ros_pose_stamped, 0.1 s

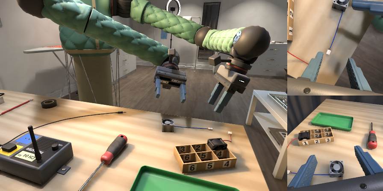R 798 275 892, 85 -30 -44, -22 -95 23, 76. L 851 412 869, -13 -30 -95, -96 26 5, 48. Camera 1285 55 1097, -90 24 -36, 25 97 0
right_pose: {position: {x: 0.7976, y: 0.2749, z: 0.8920}, orientation: {x: 0.848, y: -0.036, z: 0.506, w: 0.156}}
right_gripper: {position: 0.0760}
left_pose: {position: {x: 0.8508, y: 0.4115, z: 0.8690}, orientation: {x: 0.603, y: -0.781, z: 0.080, w: 0.144}}
left_gripper: {position: 0.0481}

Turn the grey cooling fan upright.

right_pose: {position: {x: 0.7772, y: 0.2781, z: 0.8688}, orientation: {x: 0.809, y: -0.125, z: 0.564, w: 0.108}}
left_pose: {position: {x: 0.8611, y: 0.4024, z: 0.8515}, orientation: {x: 0.557, y: -0.812, z: 0.096, w: 0.143}}
